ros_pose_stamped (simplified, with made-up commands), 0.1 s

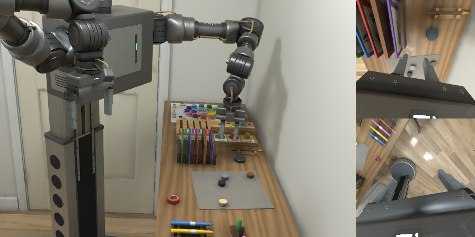R 361 -349 406, 0 0 -100, 0 -100 0, 110. L 409 316 134, 0 1 -100, 91 41 0, 40. Base. Camera 1106 -1029 833, -53 75 -39, 80 59 5
right_pose: {position: {x: 0.3606, y: -0.3485, z: 0.4057}, orientation: {x: 1.000, y: 0.000, z: 0.000, w: 0.000}}
right_gripper: {position: 0.1100}
left_pose: {position: {x: 0.4087, y: 0.3161, z: 0.1335}, orientation: {x: -0.545, y: -0.839, z: -0.002, w: 0.002}}
left_gripper: {position: 0.0396}
base: {forward: 0.0000, left: 0.0000, turn_left: 0.000}

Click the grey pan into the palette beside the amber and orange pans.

right_pose: {position: {x: 0.3607, y: -0.3486, z: 0.4056}, orientation: {x: 1.000, y: 0.000, z: 0.000, w: 0.000}}
left_pose: {position: {x: 0.4325, y: 0.2666, z: 0.1322}, orientation: {x: -0.575, y: -0.818, z: 0.000, w: 0.002}}
